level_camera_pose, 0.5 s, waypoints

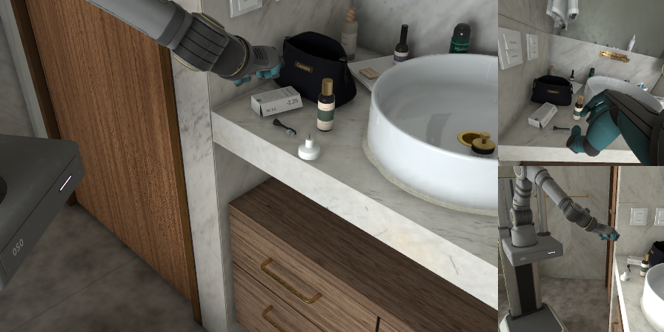R -1 455 886, -11 82 57, 94 -11 33, 11, tips 14 23 90, 14 56 92, 5 37 62. Camera 1411, -2 58 81, 100 3 0
R500614472489582557594489533011t500500500i500500500m500500500

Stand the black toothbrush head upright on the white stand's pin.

R512643495475587542586500551011m499500500
